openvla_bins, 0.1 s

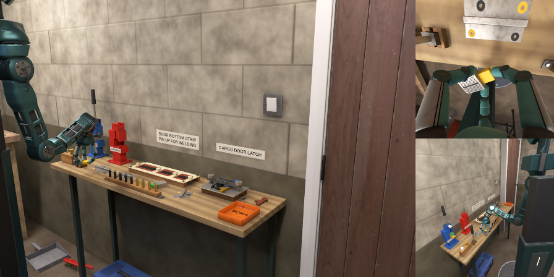R -627 113 1738, -11 95 31, 43 32 -84, 37, tips 0 -28 152, 20 11 151, -27 15 152. Base. Camera 577, -1 -97 -23

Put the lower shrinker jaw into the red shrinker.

128 128 128 128 127 125 38 128 128 128 128 128 128 128 128 128 128 128 128
